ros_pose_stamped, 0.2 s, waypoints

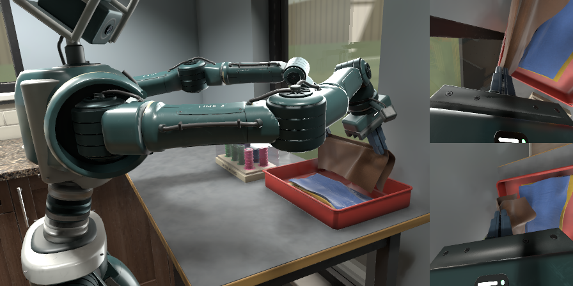R 671 -237 149, 49 1 -87, -87 -1 -49, 2. L 669 -45 151, 49 1 -87, -87 -1 -49, 2. Base. Camera 10 -812 406, 36 89 -27, 92 -39 -6
right_pose: {position: {x: 0.6714, y: -0.2373, z: 0.1490}, orientation: {x: -0.690, y: 0.679, z: -0.174, w: 0.180}}
right_gripper: {position: 0.0021}
left_pose: {position: {x: 0.6685, y: -0.0454, z: 0.1506}, orientation: {x: -0.688, y: 0.679, z: -0.179, w: 0.182}}
left_gripper: {position: 0.0021}
base: {forward: 0.0000, left: 0.0000, turn_left: 0.000}

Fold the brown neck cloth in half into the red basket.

right_pose: {position: {x: 0.6700, y: -0.2398, z: 0.1422}, orientation: {x: -0.688, y: 0.681, z: -0.176, w: 0.179}}
right_gripper: {position: 0.0000}
left_pose: {position: {x: 0.6669, y: -0.0430, z: 0.1446}, orientation: {x: -0.689, y: 0.678, z: -0.177, w: 0.184}}
left_gripper: {position: 0.0002}
